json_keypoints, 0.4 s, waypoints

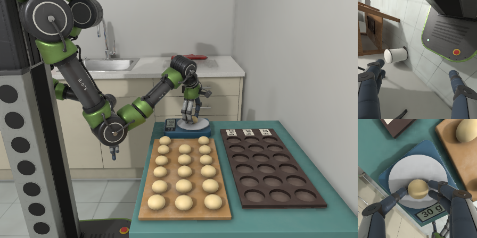R 500 49 908, 0 -1 -100, -56 -83 1, 44, tips 0 -31 145, 12 30 146, -12 30 147. L 147 130 713, 16 -63 -76, -19 74 -65, 126, tips 0 75 145, 12 -74 147, -12 -74 147. Base. Camera 383 -1051 1351, 5 93 -38, 100 -6 -2
{"right": {"points": [499.8, 49.3, 1027.8, 517.6, 75.0, 907.6, 481.6, 22.5, 907.9], "thumb": [0.0, -30.9, 145.2], "index": [11.5, 29.9, 146.4], "middle": [-11.5, 29.8, 147.0]}, "left": {"points": [128.0, 205.0, 803.8, 133.4, 183.3, 665.1, 161.3, 75.7, 760.0], "thumb": [0.0, 75.2, 145.4], "index": [11.5, -74.1, 146.5], "middle": [-11.5, -74.1, 146.5]}, "base": [0.0, 0.0, 0.000]}

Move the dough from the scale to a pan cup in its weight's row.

{"right": {"points": [499.7, 49.3, 1027.8, 514.0, 69.8, 907.6, 485.2, 27.7, 907.9], "thumb": [0.0, -24.5, 145.2], "index": [11.5, 22.0, 146.4], "middle": [-11.5, 21.2, 146.4]}, "left": {"points": [128.1, 204.8, 804.0, 133.4, 183.2, 665.2, 161.4, 75.6, 759.9]}, "base": [0.1, 0.1, 0.000]}
